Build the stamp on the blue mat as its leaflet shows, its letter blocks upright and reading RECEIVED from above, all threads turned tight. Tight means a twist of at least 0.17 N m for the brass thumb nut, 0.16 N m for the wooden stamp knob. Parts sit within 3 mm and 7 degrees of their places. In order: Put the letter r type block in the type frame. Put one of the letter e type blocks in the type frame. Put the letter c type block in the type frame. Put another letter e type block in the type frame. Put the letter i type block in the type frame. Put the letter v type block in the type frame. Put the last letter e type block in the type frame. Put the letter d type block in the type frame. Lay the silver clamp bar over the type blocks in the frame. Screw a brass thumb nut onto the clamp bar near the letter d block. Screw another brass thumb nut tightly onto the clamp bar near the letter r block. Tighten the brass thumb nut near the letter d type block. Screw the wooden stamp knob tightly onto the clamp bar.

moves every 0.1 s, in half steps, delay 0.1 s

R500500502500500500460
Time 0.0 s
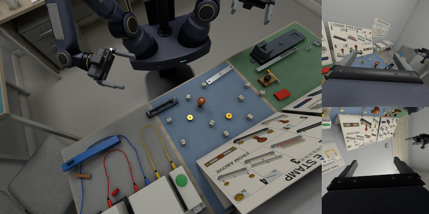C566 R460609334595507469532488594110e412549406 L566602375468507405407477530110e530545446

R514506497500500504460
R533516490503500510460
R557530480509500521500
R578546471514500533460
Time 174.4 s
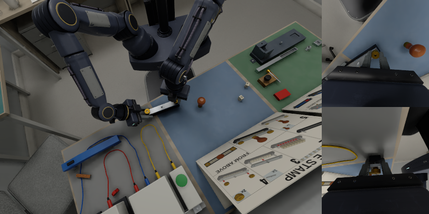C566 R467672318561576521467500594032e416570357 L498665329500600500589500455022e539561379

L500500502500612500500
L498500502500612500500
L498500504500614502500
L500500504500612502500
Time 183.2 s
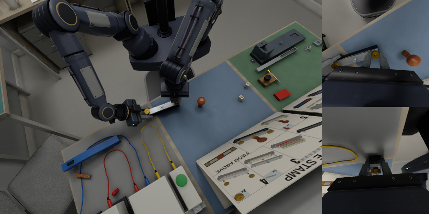C566 R467672318561576521467500594032e416570357 L498665329500600500599500487022e535560381

L498500500500560502500
L498500500500560502500
L496500500498560502500
L496500500498560502500
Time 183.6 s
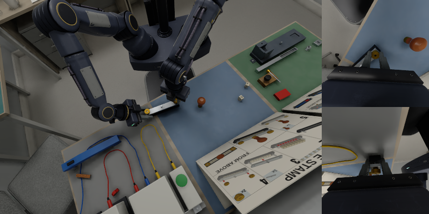C566 R467672318561576521467500594032e416570357 L498665329500600500584500446022e539562379

L496500500500560502500
L496500500500562502500
L496500500500562502500
L496498502500560502500
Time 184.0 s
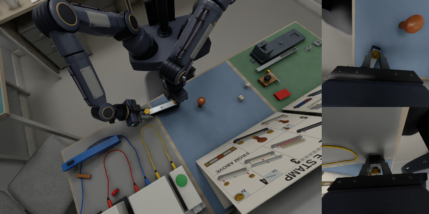C566 R467672318561576521467500594032e416570357 L498665329501600500551500414022e543563377

L496498502500560502500
L496498502500562502500
L496498502500560502500
L496498502500560502500
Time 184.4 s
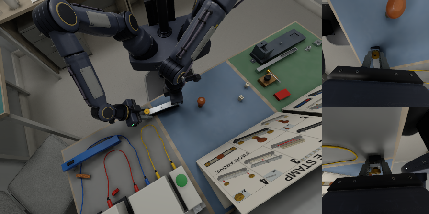C566 R467672318561576522467500594032e416570357 L498665329501600500507500400022e546565375

L496498502500560502500
L498498502500560502500
L498500502500560502500
L498500502500562502500
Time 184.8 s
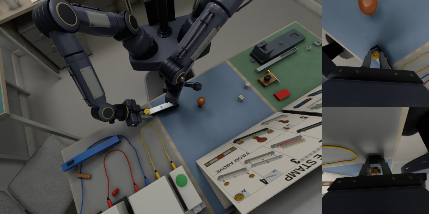C566 R467672318561576522467500594032e416570357 L498665329500600500462500407022e550567373

L498498504500562502500
L498498504500562500500
L498498504500560500500
L498498502500560502500
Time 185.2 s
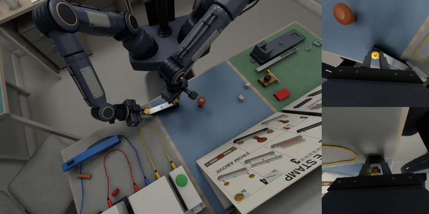C566 R467672318561576522466500594032e416570358 L498665329500600500421500439022e554570371

L500500502502560502500
L500498502500560500500
L498498504500544500500
R500498502500500500500 L500498502500496500500
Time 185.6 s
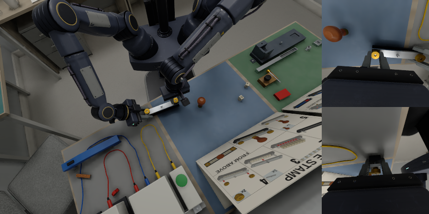C566 R467672318561576521467500594032e416570358 L498665329500600500404500471022e556572370

hold
hold
hold
hold
L502498502500508500500
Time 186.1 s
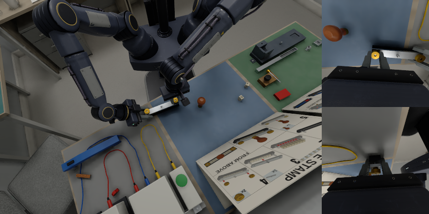C566 R467672318561576522466500594032e416570358 L498665329500600500406500466022e556572370

L502498502500520500500
L502498504500536500500
L502498504500548500500
L502498504500534500500
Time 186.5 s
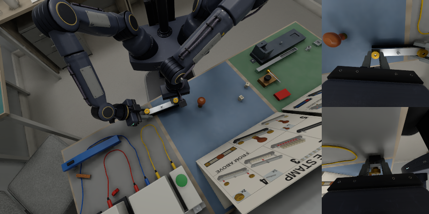C566 R467672318561576521467500594032e416570358 L498665329500600500401500484022e557572369

hold
hold
R500498502500498500510 L500498502500502500525
R500498502500498500504
hold
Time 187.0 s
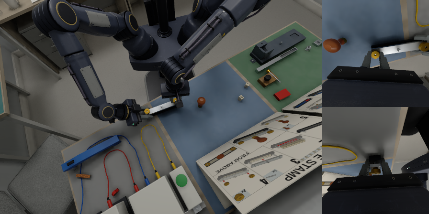C566 R467672318561576521467500595032e416570358 L498665329500600500400500494023e558573369

hold
hold
hold
R502494502 L502496502
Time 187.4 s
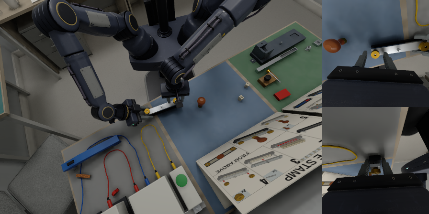C566 R467672318561576521467500594036e416570358 L498665329500600500400500494048e558573369

R502474502 L502476502
R500452502498498500500 L500458506496502500500
R500430502490492499500 L493462518480516503500
R502422502482482497500 L486482533464530504500
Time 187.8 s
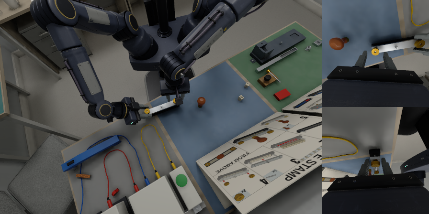C566 R467665318561577521465501594036e417567360 L498659330499600497400499496048e558571371

R504434500470470496500 L479498546452534503500
R506452496456460495500 L472508554446534504500
R508468495449458493500 L464512561451538511500
R508476495449458491500 L460512565461542519500e493472541
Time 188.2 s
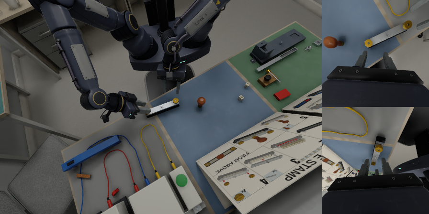C566 R468653318559580515445526579036e416561369 L492659340491592463403499523048e558561383

R508482493449458493500 L462508557480546529500
R510484493450458495500 L465502540494550534500
R512486493448458497500 L481496517496554532500
R510490493450460499500 L496494500492554527500
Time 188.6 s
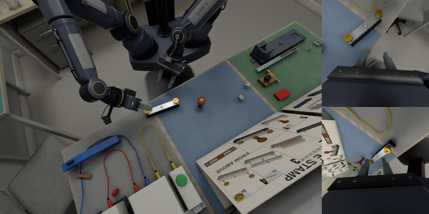C566 R470649316559580501425555537036e413558377 L484661350454580462422483560048e564558390

R506492494462470503500 L511492483491542515500
R502494498476478504500 L516490471490526505500e454466531
R500496500482484501500 L514484467490518499500e450470525
R502496500484486501500 L518490469494516496500
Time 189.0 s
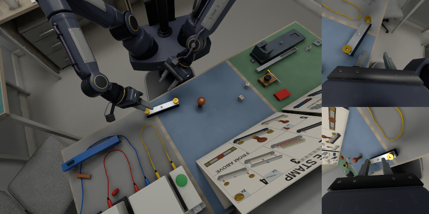C566 R470648315558581495420559512036e412557379 L487659346441575469438483576048e562555394

R504496500484486503500 L520490471494516494500
R504496498480482503500 L524490464492518495500
R504496496468468506500 L532490444489526491500
R502494494459456511500 L536498431487532487500
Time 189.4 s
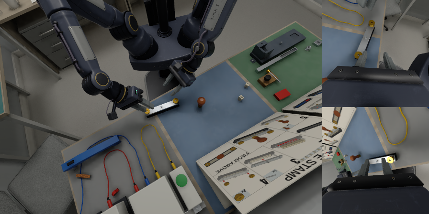C566 R471647314558581491418557492036e411557380 L491657338440575473449490585048e556553396

R502496496457452515500 L527512448487528491500
R502498496459452517500 L514522473488518497500
R502498498461450517500 L507514491492508501500
R500500498461448517500
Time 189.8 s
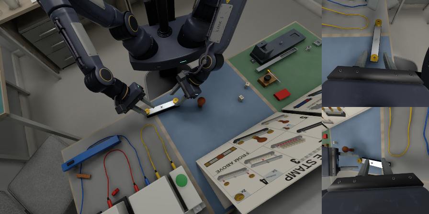C566 R471647312553584485424539448036e411556381 L496660328440576477465500594048e555556389

R498502498461448517500 L500498502500500500500
R496504498463450517500
R498506500465448518500
R496506502467446520500
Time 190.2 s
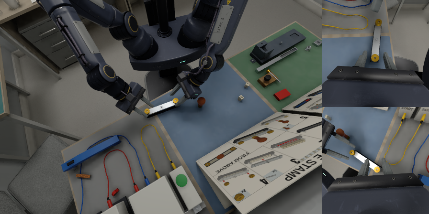C566 R471648312549585481449510415036e410557381 L496660328439576477465500594048e556557388

R494508504471446522500
R494510506474444524500
R495510508476444526500
R493510509482444527500
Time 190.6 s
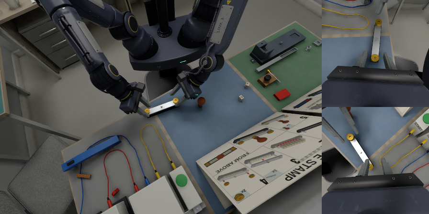C566 R470650312542589481489485402036e409557380 L496660328439576477465500594048e556557388

R493510511488444529500
R493510513490444533500
R491508515494444532500
R491510515498442532500
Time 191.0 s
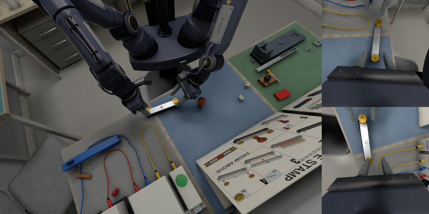C566 R468652314527595488534478409036e411558377 L496660328440576477465500594048e556557388

R491512513502440530500
R491514513504442528500
R491518511504442526500
R493518511503446522500
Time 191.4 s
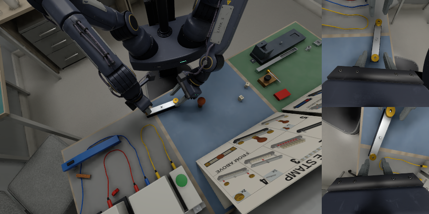C566 R466656317509600498574492433036e414561371 L496660328440576477465500594048e556557388

R496516506501458514500
R498512504499472508500
R500506502500486504500
R500500502500496500500
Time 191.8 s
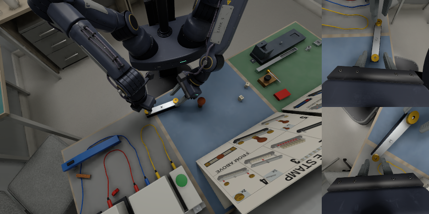C566 R465659318499600500590500457036e416563366 L496660328440576477465500594048e556557388

hold
hold
hold
R502510502 L500516502500502500500
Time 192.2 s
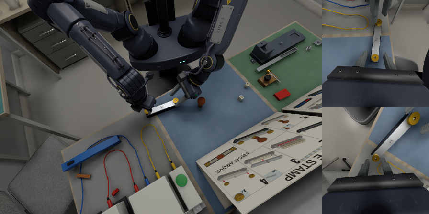C566 R465659318500600500590500457036e416563366 L496660328439576477465500594048e556557388

R502522504 L500532502
R502528504 L500540500500502500500
R502524502 L500540502
R500512502 L500538502
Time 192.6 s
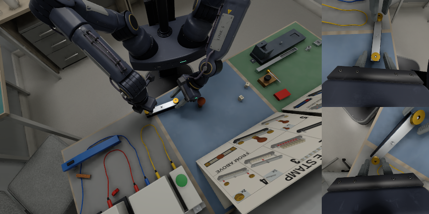C566 R465664318500600500590500457036e416564364 L496667328439576478466500594048e557560383

L500532502
R500498502 L500518502
hold
hold
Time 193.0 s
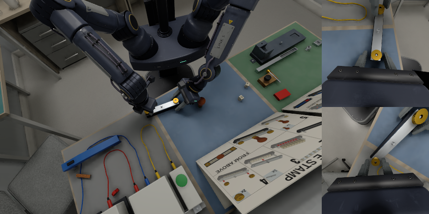C566 R465665318500600500590500457036e416565363 L496673328439576478466500594048e559564378

hold
hold
L500498502
hold
hold
R500498502500500500475 L500498502500500500474
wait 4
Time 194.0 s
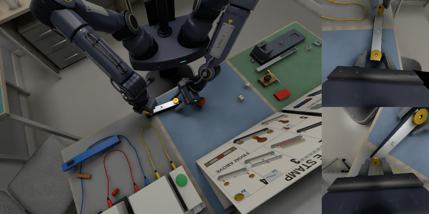C566 R465665318500600500590500457025e416565363 L496673328439576478466500594038e559564378

hold
L500500500
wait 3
R500500502500504500500
R500500502500522500500
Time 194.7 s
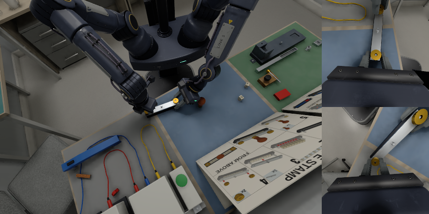C566 R465665318500600500590500457023e416565363 L496673328439576479467500594032e559564378

R500500502500544500500
R500500502500574500500
R500500502500598500500e514492505
R500500502500606500500
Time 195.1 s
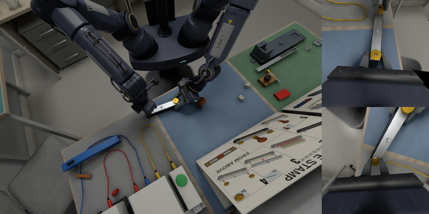C566 R465665318500600500571500429022e418564364 L496673328439576479467500594032e559564378

R500500502500608500500
R500500502498590500500
R500500502498568500500
R500500502500562500500
